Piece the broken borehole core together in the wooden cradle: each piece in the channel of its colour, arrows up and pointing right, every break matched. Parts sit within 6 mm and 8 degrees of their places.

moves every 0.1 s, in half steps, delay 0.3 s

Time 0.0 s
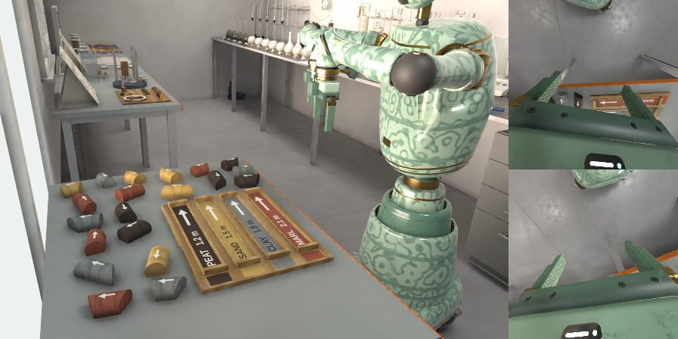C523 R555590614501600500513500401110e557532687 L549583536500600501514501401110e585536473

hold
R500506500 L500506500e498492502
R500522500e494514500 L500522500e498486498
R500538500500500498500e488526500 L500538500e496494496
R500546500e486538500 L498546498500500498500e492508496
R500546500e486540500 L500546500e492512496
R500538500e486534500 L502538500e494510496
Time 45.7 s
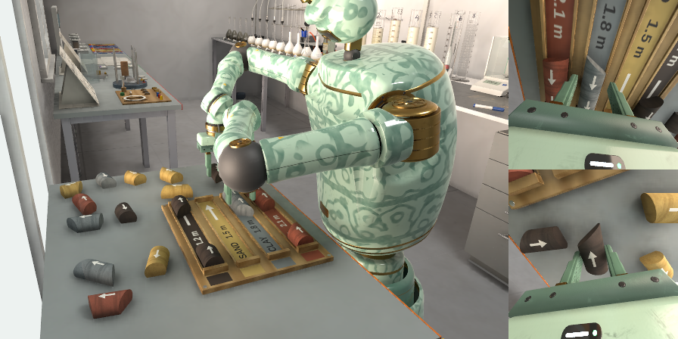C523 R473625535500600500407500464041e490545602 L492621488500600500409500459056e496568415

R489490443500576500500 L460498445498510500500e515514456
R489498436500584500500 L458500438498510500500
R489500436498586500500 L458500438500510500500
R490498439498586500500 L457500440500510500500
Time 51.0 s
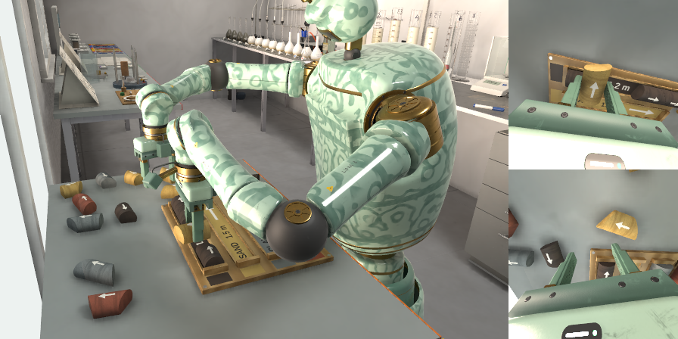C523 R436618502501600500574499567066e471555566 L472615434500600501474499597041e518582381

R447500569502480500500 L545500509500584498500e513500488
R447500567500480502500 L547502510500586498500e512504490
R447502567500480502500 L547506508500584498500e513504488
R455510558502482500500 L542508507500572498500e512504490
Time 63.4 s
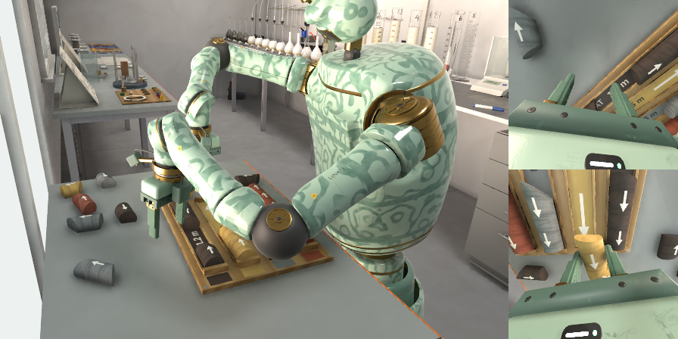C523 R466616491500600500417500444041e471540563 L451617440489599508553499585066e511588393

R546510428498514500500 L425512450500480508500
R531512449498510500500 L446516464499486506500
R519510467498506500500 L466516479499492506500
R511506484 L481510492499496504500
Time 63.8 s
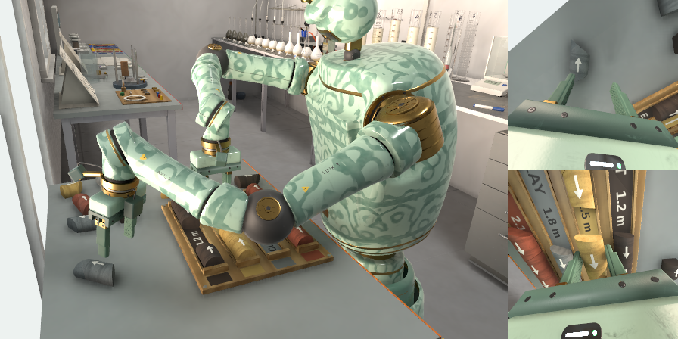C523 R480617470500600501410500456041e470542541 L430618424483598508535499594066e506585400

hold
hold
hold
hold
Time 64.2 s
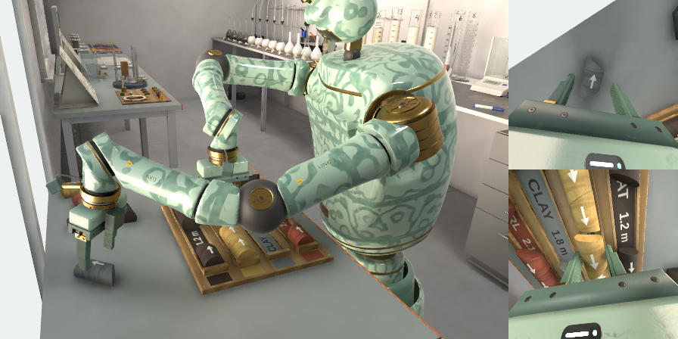C523 R483619464500600500408500460041e471545533 L423622420481598506530500596066e503582404

hold
R500512502500502502500 L502512498
R500528502 L505528497500500502500
R503534496500502500500 L504534499
R503530495 L502530500
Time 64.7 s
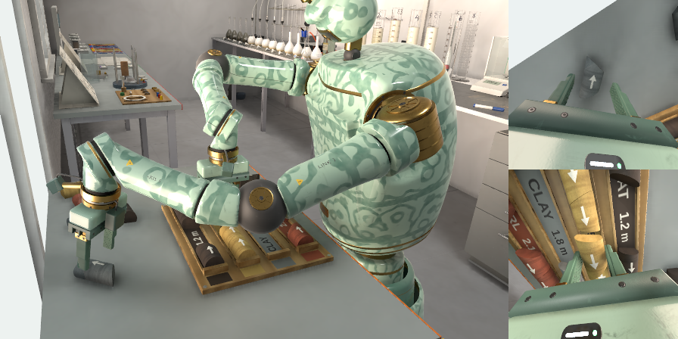C523 R483619464500600500408500460041e471545533 L423622420480598506530500596066e504582403

R503524496 L502524500
R500518498 L502518500
R500510498 L502510500
R502504500500500500515 L502504500500500500467
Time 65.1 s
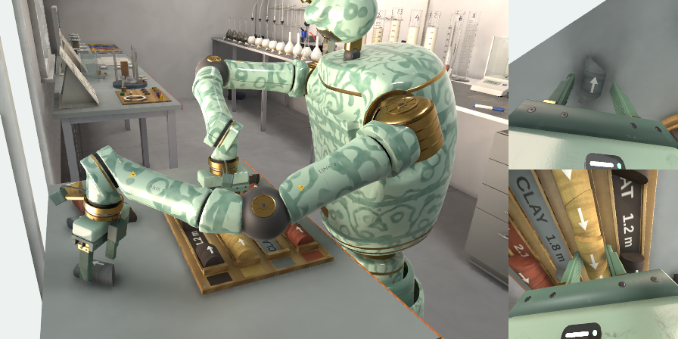C523 R484627464500600500408500461041e471550531 L423629420480598506529500596066e505586403

hold
hold
L500498500
R502496500 L500494500
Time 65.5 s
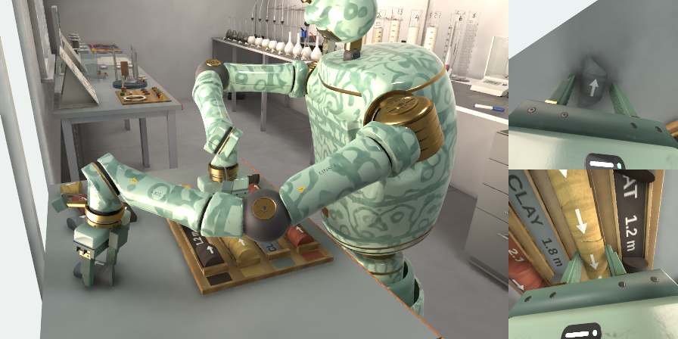C523 R483629463500600500408500461056e471551531 L424631420480598506530500596041e505587404

R502478500 L500476500
R502458500 L502456500
R501448504500496500500 L507448504500502500500
R503452513500492500510 L512448509500504500500
R506470528498484500500 L530448523500510500500
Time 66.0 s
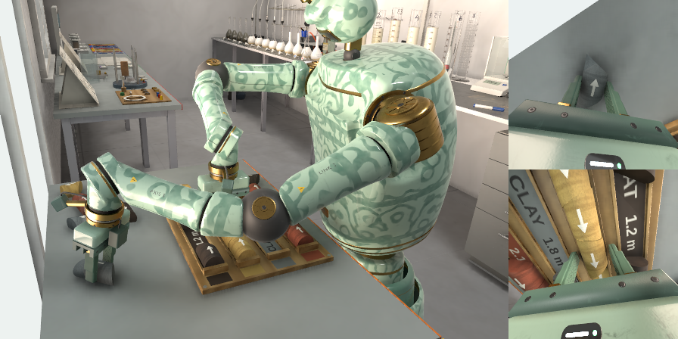C523 R484628463500600500408500461056e471550531 L423630420480598506529500596041e505586403

R511486547496472497500 L553452538500516500500
R514496572495458497500 L578472555500524498500
R516500589495448497500 L596490569500532498500
R517500595495444495500 L607500575500536498500
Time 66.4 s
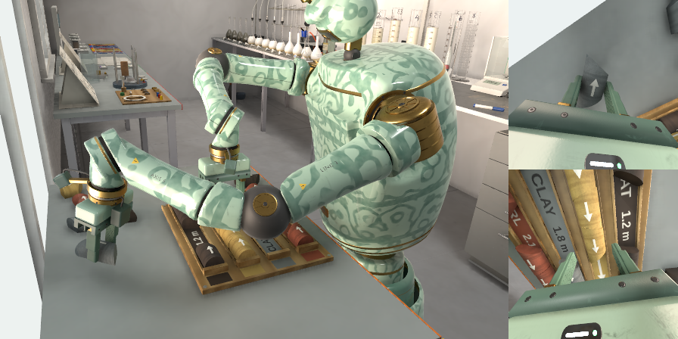C523 R484618468500600499412500452066e470543539 L428617423479598507535501594041e507585399

R518498598495442493500 L611502576501536496500
R520498598497444493500 L607502575501534496500e520514484
R520500598498444491500 L607500575501534496500e514512491
R520500600500442492500 L609500574501534496500
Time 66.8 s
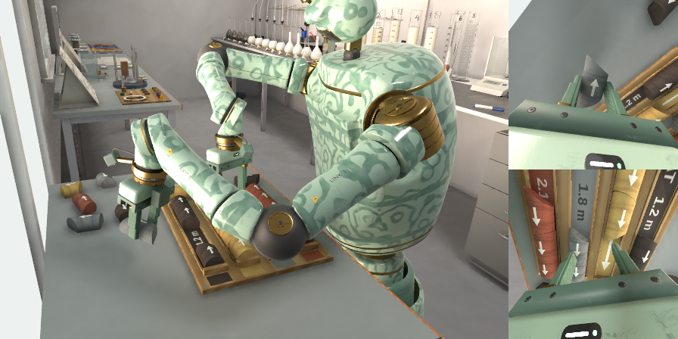C523 R488618487505600495437499422066e471541561 L449614438481598511556502583041e514590392

R518500600500442492500 L609500574500536498500
R518500600500442492500 L607500573500536498500
R518502598502444492500 L605500573501534496500e490504520
R517510587504450493500 L595506565501530496500
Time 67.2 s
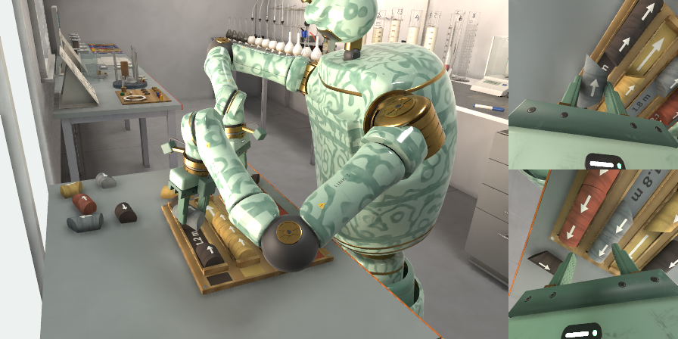C523 R491618506512599496471499404066e475540577 L469615452484598515573501569041e516592390

R512520570503460495500 L575512550500524498500
R506520550503472496500 L554512536502516498500
R505516534503482496500 L534510523502510498500
R503508515 L518506512500506500500
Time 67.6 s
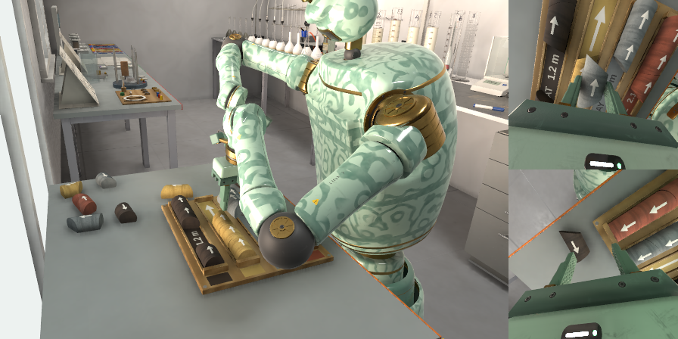C523 R495619527518598501511499401066e485539594 L491615467489598518587501549041e514593394

R501502504502498500500
hold
hold
R498514498 L500514500500500498500
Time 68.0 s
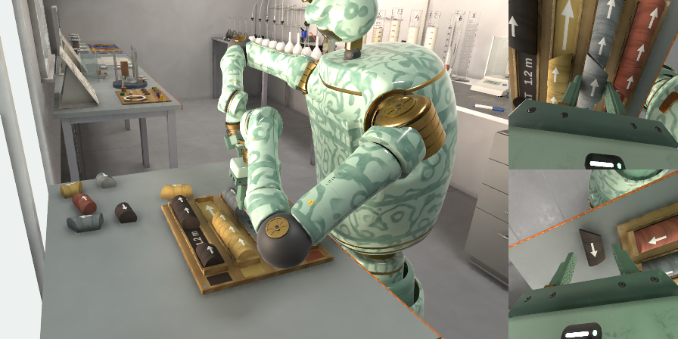C523 R496622534520598505526499404066e488540599 L499618472491598519591501541041e514595397

R498528498500498500500e489522492 L500530500
R498532498e491532496 L499534504
R500530500e493528494 L499530506
R502524500e495520495 L501524504
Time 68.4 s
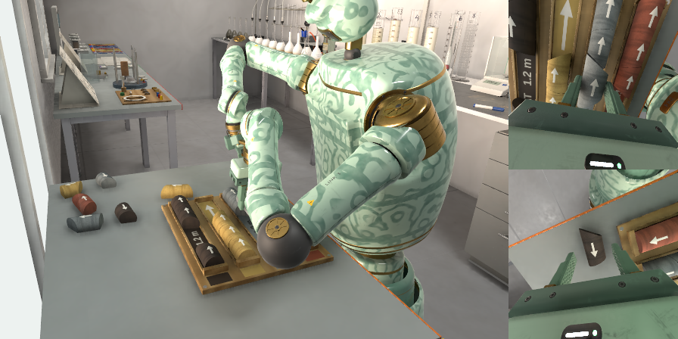C523 R496625534520598505527500404066e487542598 L499620472492598519591500541041e516598397

R502516500 L502518502
R500510500 L500510502
R500506500500500500467 L500504502502500500515e509512504
Le507510504
